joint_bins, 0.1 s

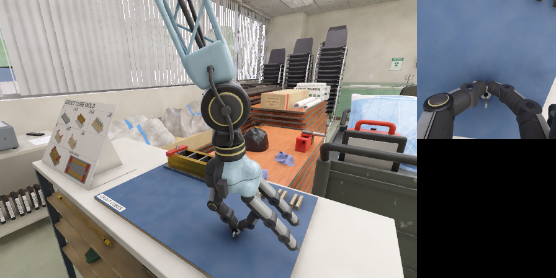R joints 2 39 -12 120 36 15 22, 644 -120 898, 16 -1 -99, 38 -92 7, 0, tips 0 -12 175, 30 118 163, 0 9 177, -30 117 163. Torso joints 580. Camera 338 -356 1220, 65 70 -31, 73 -68 -2

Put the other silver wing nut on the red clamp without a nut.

128 127 128 128 127 129 127 0 128 128 128 128 127 129 128 128 128 128 126 129 128
